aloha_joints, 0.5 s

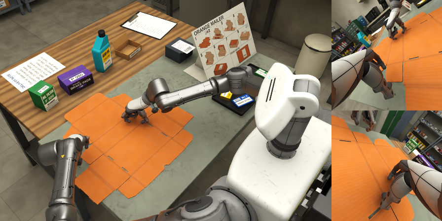R joints 51 41 -64 95 45 -51 34, 697 -98 6, -2 3 -100, 82 57 0, 28, tips 15 20 122, 17 81 123, 6 47 80, -11 44 71. L joints 50 47 -51 87 86 -48 -27, 717 181 35, 6 -12 -99, -46 88 -13, 28, tips 15 -20 122, 16 -81 123, 7 -47 80, -11 -44 71. Torso joints 712. Base. Camera -33 510 1087, 46 -51 -73, -75 -66 -1
[0.865, 0.828, -0.891, 1.520, 1.500, -0.843, -0.472, 0.27, 0.015, -0.020, 0.122, 0.016, -0.081, 0.123, 0.007, -0.047, 0.080, -0.011, -0.044, 0.071, 0.889, 0.709, -1.119, 1.657, 0.793, -0.884, 0.585, 0.27, 0.015, 0.020, 0.122, 0.017, 0.081, 0.123, 0.006, 0.047, 0.080, -0.011, 0.044, 0.071, 0.712, 0.000, 0.000, 0.000]

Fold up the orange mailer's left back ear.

[0.865, 0.829, -0.891, 1.520, 1.500, -0.843, -0.471, 0.27, 0.014, -0.020, 0.123, 0.016, -0.081, 0.123, 0.007, -0.047, 0.080, -0.011, -0.044, 0.071, 0.891, 0.711, -1.118, 1.660, 0.798, -0.891, 0.585, 0.27, 0.014, 0.020, 0.122, 0.017, 0.081, 0.124, 0.006, 0.047, 0.080, -0.011, 0.044, 0.071, 0.712, 0.000, 0.000, 0.000]
